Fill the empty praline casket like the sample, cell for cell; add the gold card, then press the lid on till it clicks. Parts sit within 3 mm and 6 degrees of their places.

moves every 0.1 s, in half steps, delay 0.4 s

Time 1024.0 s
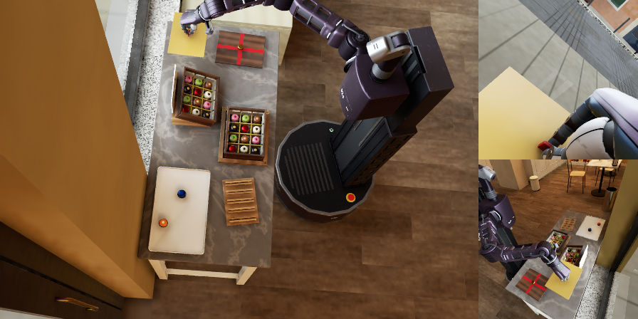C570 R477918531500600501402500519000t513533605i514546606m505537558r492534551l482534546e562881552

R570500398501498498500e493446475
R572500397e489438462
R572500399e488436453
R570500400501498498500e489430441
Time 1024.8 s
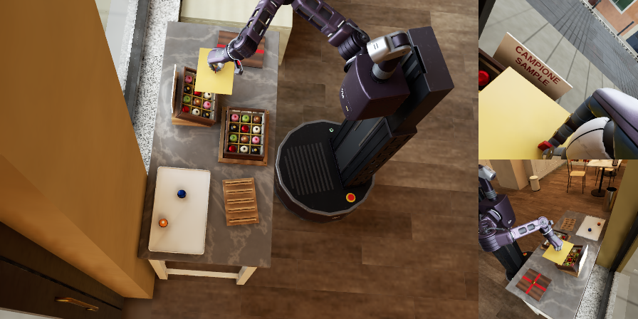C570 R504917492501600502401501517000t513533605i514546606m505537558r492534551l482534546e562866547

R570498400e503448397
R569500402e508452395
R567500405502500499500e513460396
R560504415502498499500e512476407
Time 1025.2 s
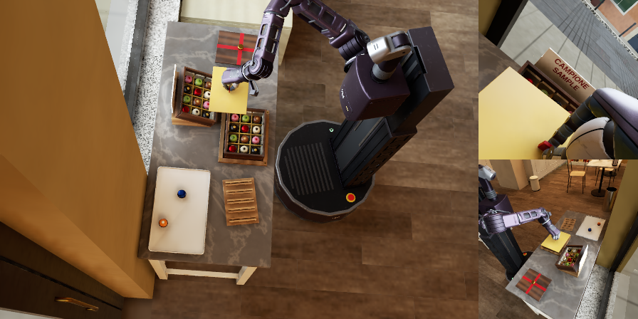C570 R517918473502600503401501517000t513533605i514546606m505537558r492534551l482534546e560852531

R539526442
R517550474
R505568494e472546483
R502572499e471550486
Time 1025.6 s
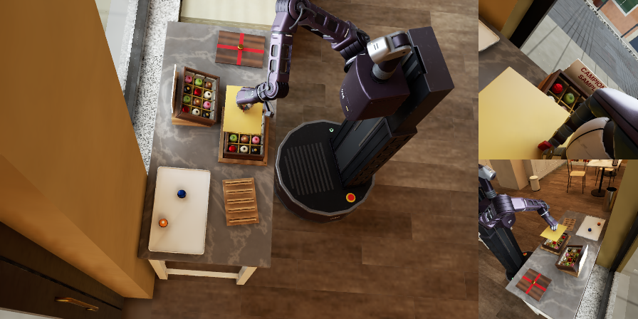C570 R530918454502600504401502516000t513533605i514546606m505537558r492534551l482534546e561842511

R502574499e474548483
R502570499500500500500
R504562499
R502552499
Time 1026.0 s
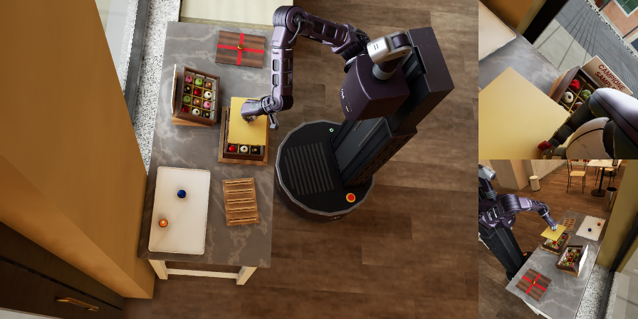C570 R533928449503600505401502515000t513533605i514546606m505537558r492534551l482534546e559846501

R502532499
hold
hold
hold
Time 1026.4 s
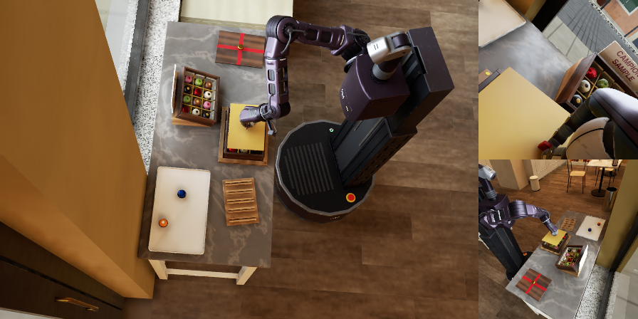C570 R533941449503600505401502515000t513533605i514546606m505537558r492534551l482534546e554855498

hold
R502500499
R502506499498500499500
R502510499
R501512498497500497500
R501512498
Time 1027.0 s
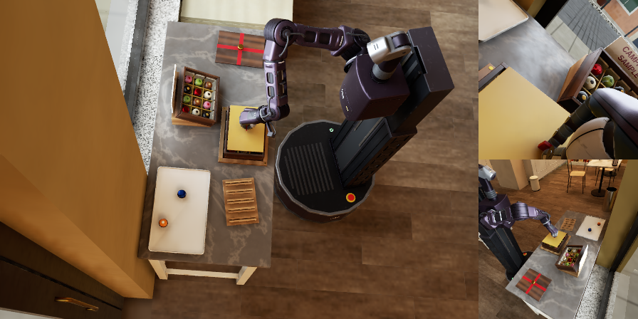C570 R533944449503600504401502515000t513533605i514546606m505537558r492534551l482534546e553858497

R501512498
R499510498
R498506494
R498506494501500502500e493516506
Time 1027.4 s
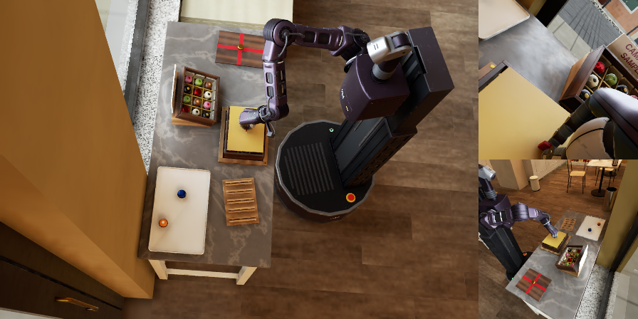C570 R533946449504600503401504515000t513533605i514546606m505537558r492534551l482534546e553859498

R501504496499500504500e492522509
R502506499497500505500
R502504501495500506500
R502506501
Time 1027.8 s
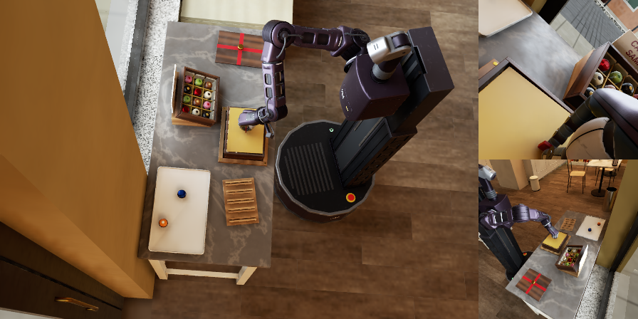C570 R533948449505600503401505515000t513533605i514546606m505537558r492534551l482534546e552861497

R502506499497500503500
R502506499497500503500
R502506499497500505500
R502508501
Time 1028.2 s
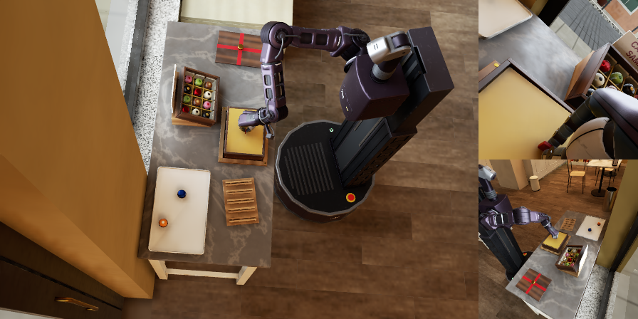C570 R532949448502600501401502515000t513533605i514546606m505537558r492534551l482534546e551864499

R502512499
R502512499
R502508499
hold
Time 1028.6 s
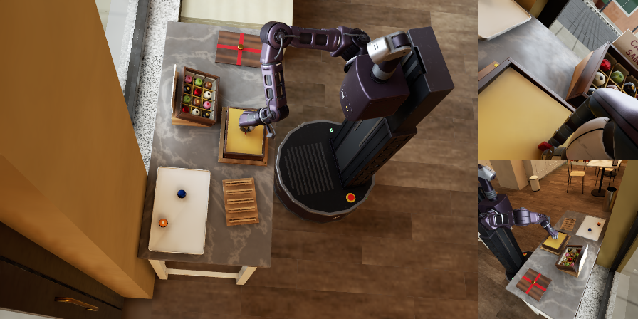C570 R533950448500600499401500515000t513533605i514546606m505537558r492534551l482534546e550865499

hold
hold
hold
R502502499
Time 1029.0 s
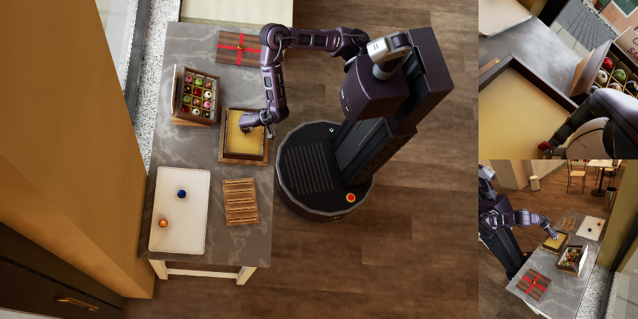C570 R533952449499600499401499515000t513533605i514546606m505537558r492534551l482534546e550867498

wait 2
Rt501504499i501496499
R502500499t500501500i500499500
Rt500498500i500501500
R502494499t500499500
R502470506t500497500i500502500
R501448518t500496500i499506500
R499450552500498500500t500486499i499514499m500500502r500500502l500500501e511456559
R495472589t500482498i499523499m500500503e512466588
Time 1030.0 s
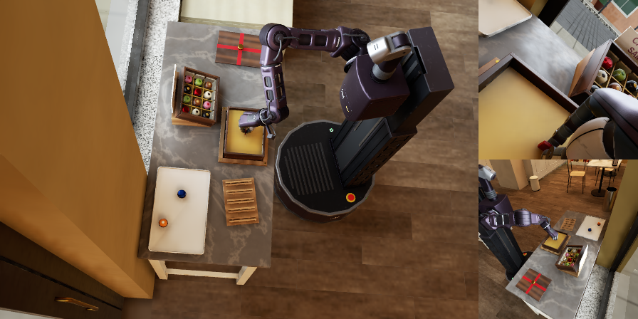C570 R533953449499600499401499515000t513533605i513547606m505537558r492534551l482534546e550867499

R494490612500498500500t500487499i499518499m500500504e514480609
R494496619500496500500i500509499m500500502r500500502l500500501e520490617
R494498619502496499500m500500502l500500501e527508632
R495500616r500500502l500500501e536528640
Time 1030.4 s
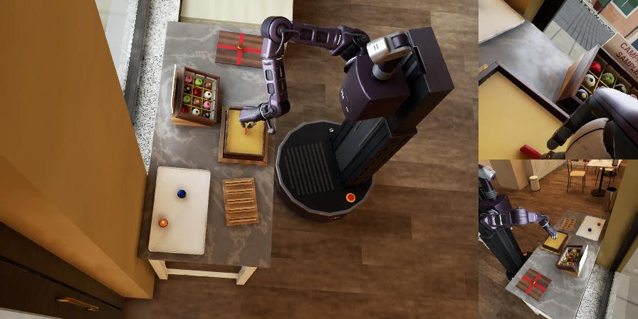C570 R532945453499600499401499515004t513527605i513549607m505537558r492534551l482534546e551862505

R495500616502498499500i500499500l500500501e550544646
R494500619502496499500e569560653
R494500619l501499502e586572648
R494500619502498499500e601578635
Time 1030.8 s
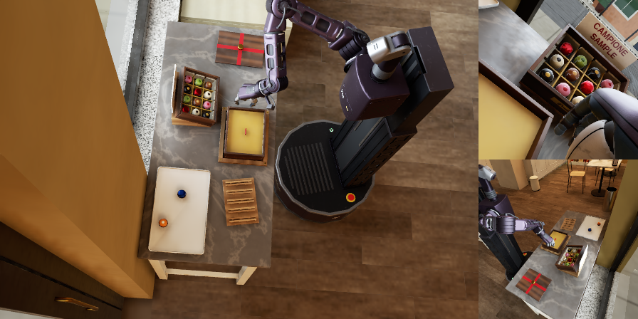C570 R531944476499600499401499512025t513514604i513565605m505536562r492534554l482534548e555859528

R494500619500498500500r500499500e611576613
R494500619500496500500e615570593
R492498621e612560575
R492500619502496501500
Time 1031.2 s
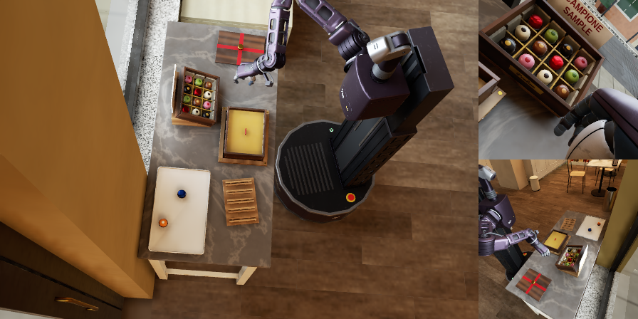C570 R530944499500600499400500510024t513513604i513565605m505536562r492534555l482534549e568870557

R492508607
R495518589502498499500
R498532555
R499540525
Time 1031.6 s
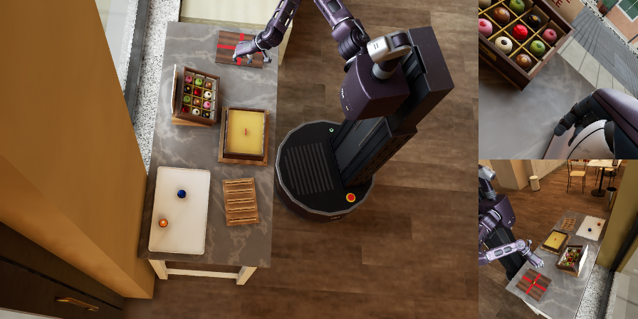C570 R528944523500600499400500508024t513513604i513564605m505536562r492534555l482533550e590884576

R499530504
hold
hold
hold
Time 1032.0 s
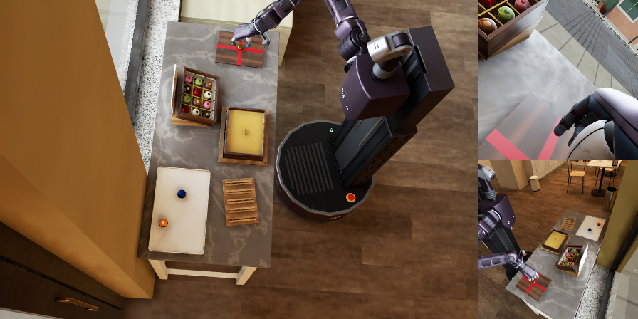C570 R527947541500600500400500506024t513513604i513564605m505536562r492533555l482533550e603889581

hold
R499498498
hold
R497498497
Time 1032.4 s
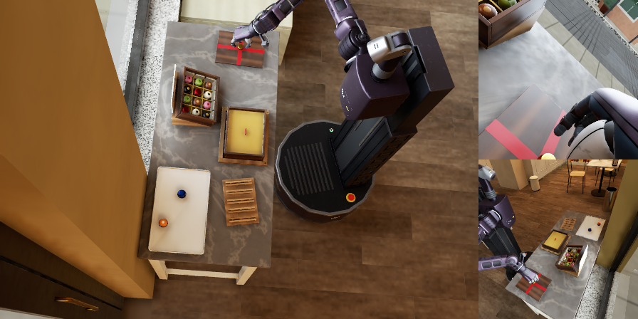C570 R527951542500600500400500506024t513513604i513564605m505536562r492533555l482533550e602889581

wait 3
R504498513
R505498524
R506498521
hold
hold
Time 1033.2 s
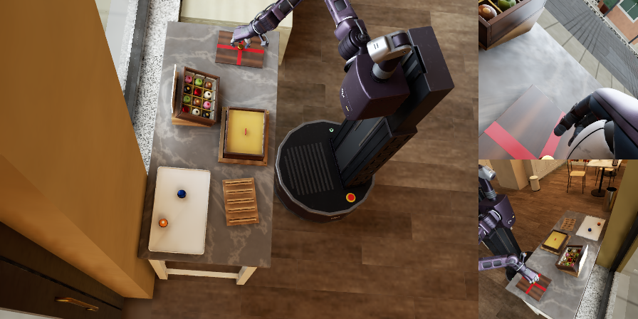C570 R527951542500600500400500506024t513513604i513564605m505536562r492533555l482533550e602889580

R499500498
hold
R499508498
R499524498
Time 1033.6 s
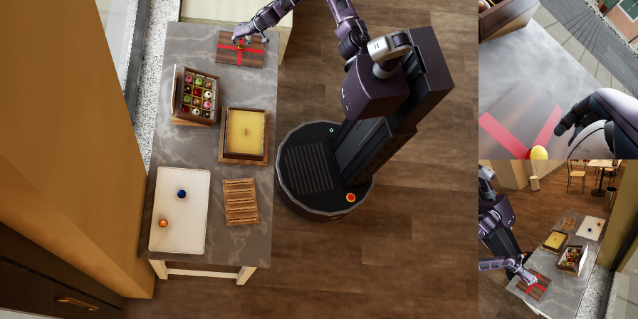C570 R528951545500600500400500506024t513513604i513564605m505536562r492533555l482533550e605889581

R499538498t500505500i500495500
R502540499
R502530499501498502500i500495500
Rt500504500i500495500
R501504498t500504500i500495500
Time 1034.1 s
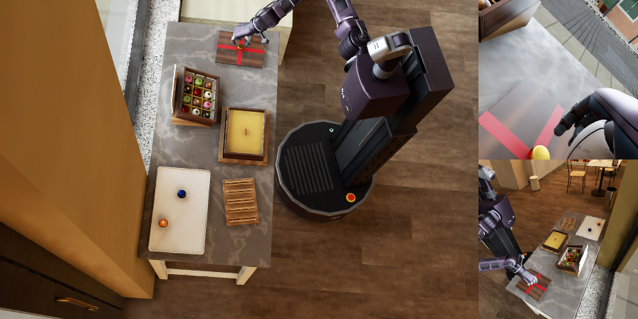C570 R527953545500600500400500506024t513513604i513564605m505536562r492533555l482533550e604889581

Rt500504500i500495500
Rt500504500i500495500
Rt500499500i500495500
Rt500502499i500498499
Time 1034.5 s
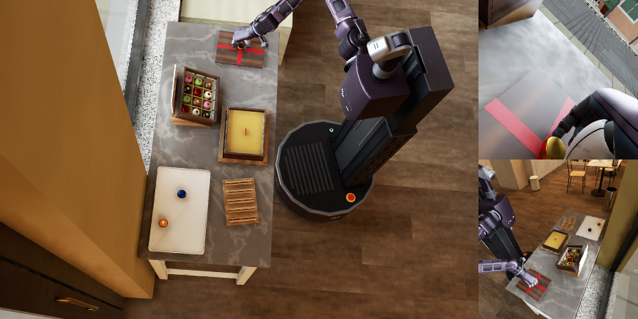C570 R528959545500600500400500505017t513518604i513559605m505536562r492533555l482533550e602890581

Rt501507499i501493498m500500499r500500499l500500499
Rt501513497i502489496m500500497r500500498l500500498
Rt501515496i502488496r500500497
Ri502487496m500500497l501500498
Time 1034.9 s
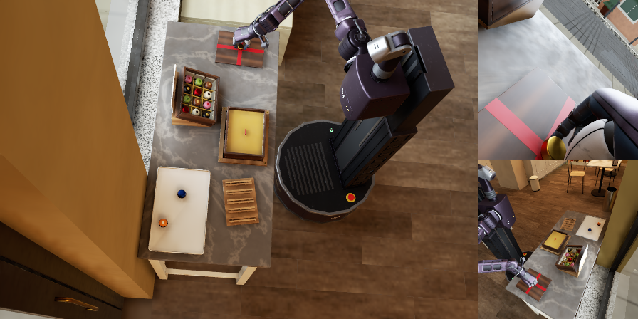C570 R528959545500600500400500505013t512520604i513554606m506536562r492533555l482533550e602890581

Rm500500497r500500498l501500498
Rr500500498
Rm500500497r500500498l500500498
hold
R499494498m500500497r500500498l500500498
R499470498
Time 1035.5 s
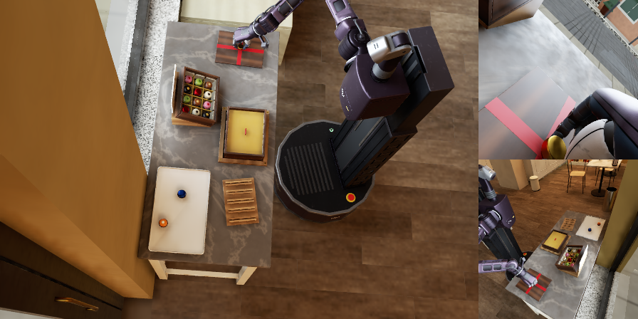C570 R528959545500600500400500505010t513523604i513553605m506537558r492533552l483533547e602890581

R499442498
R501418498t501513497m500501498r500501499l500501499
R502408493500498500500
R503418474500488500500
R503440453500478500500r499501499l500501499
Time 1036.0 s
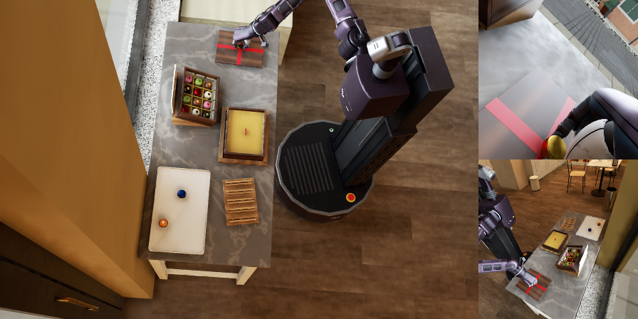C570 R527957545500600500400500506010t513523604i513553605m506537555r492533549l482533545e603890581

R505468432502468499500
R505486419500462500500
R505496413500460500500
R507498410500460500500r500501499
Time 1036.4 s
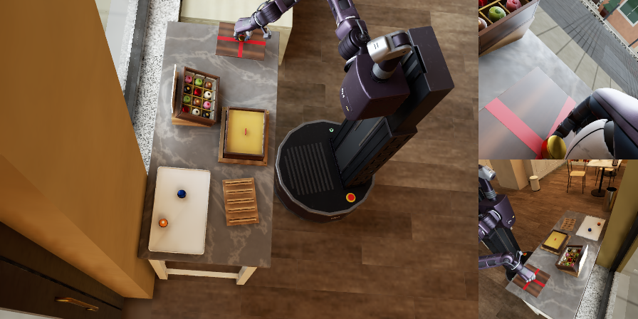C570 R528941544499600500400499503010t513523604i513553605m506538553r492534549l482534544e606889582

R507500410500458500500
R507500410499458498500
R505498413499458498500
R505498413500460500500e448484474
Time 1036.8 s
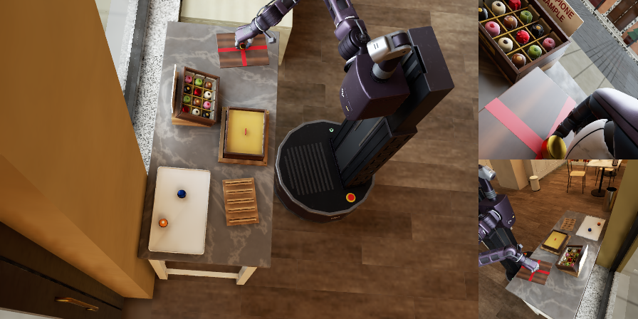C570 R528937530499600500402499479010t513523604i513553605m506538553r491535548l482535543e601887580

R507498412498460501500e447478468
R507498412498460501500e446480466
R506498415500458500500
R505500413500458500500
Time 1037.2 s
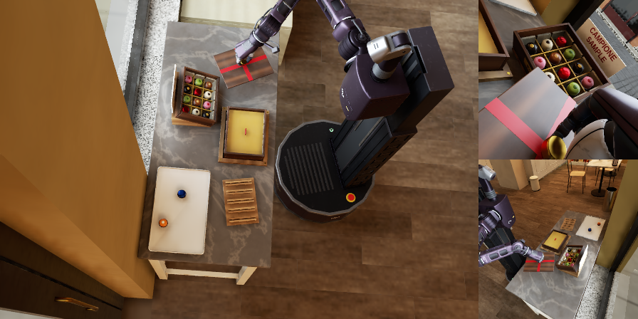C570 R529937515500600501410500456010t513523604i513553605m506538553r491535547l482535543e591885576

R505498413500460500500
R508498414498460501500
R508498414498460501500
R508498414500460500500e449486440
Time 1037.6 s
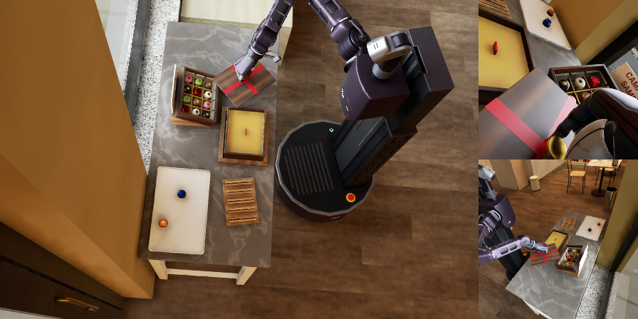C570 R530937496500600500428500430010t513523604i513553605m506538553r491536547l482535543e579881569

R507498412500458500500
R507498412500458500500
R507498412498458501500
R508498414500460500500
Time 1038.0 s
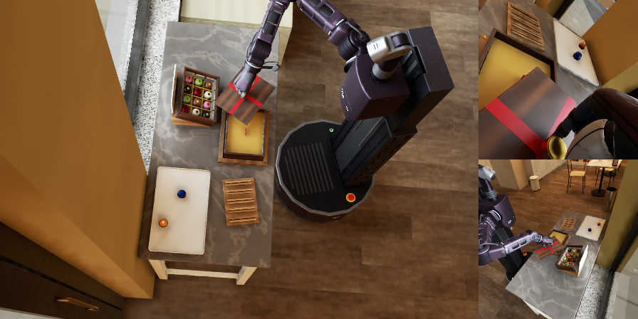C570 R531938479500600500450500413010t513523604i513553605m506538553r491536547l482535543e568879559

R507500419500462500500
R507506427500466500500
R505522455498480501500e480520456
R504534480498492501500e492516481
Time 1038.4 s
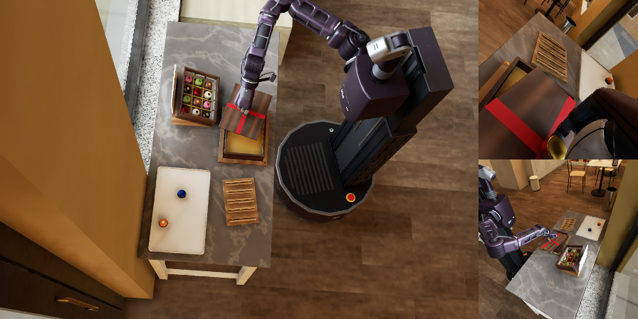C570 R532938462500600500477500403010t513523604i513553605m506538553r491536547l482535543e558878545

R502528499
R502512501
hold
hold
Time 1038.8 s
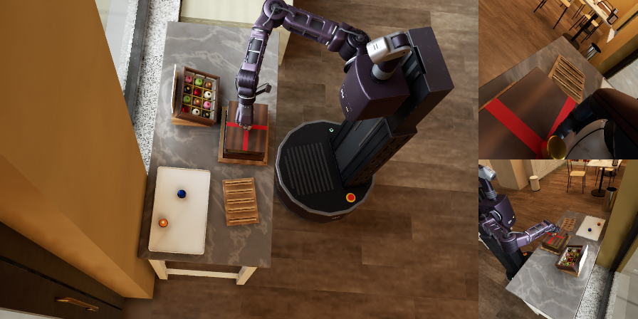C570 R533939448500600500499500400010t513523604i513553605m506538553r491536547l482535543e552882532

hold
hold
hold
R504498499
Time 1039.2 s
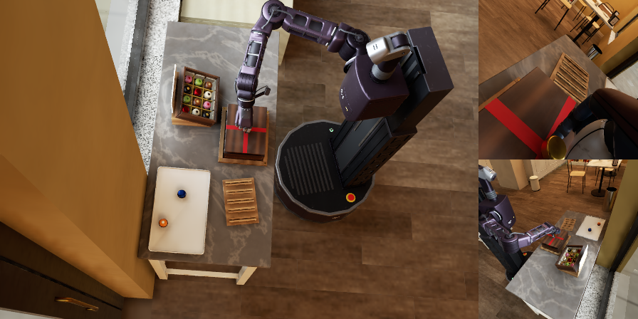C570 R533943448500600500499500400010t513523604i513553605m506538553r491536547l482535543e551883532

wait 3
R502500499499500498500
R502504499
R502506499499500498500
R504506499
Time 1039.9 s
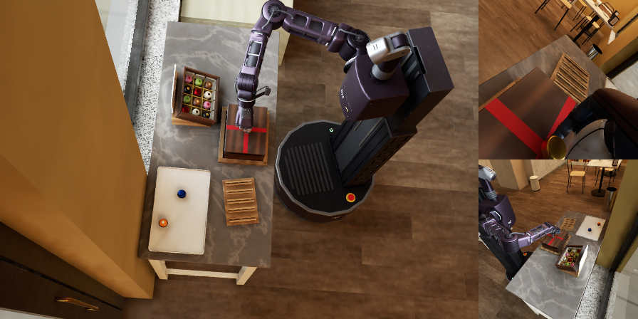C570 R533943448500600500499500400010t513523604i513553605m506538553r491536547l482535543e551883532

R504506499
R504506499
R502508499t503513497r500501500
R501508498
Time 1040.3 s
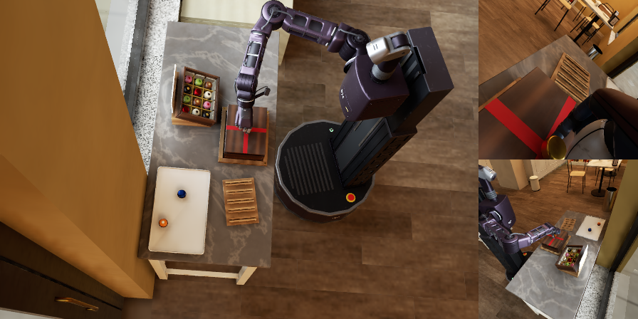C570 R533944448501600499499499400010t513523604i513553605m506538553r491536547l482535543e551884532

R501508498
hold
R504502499
hold
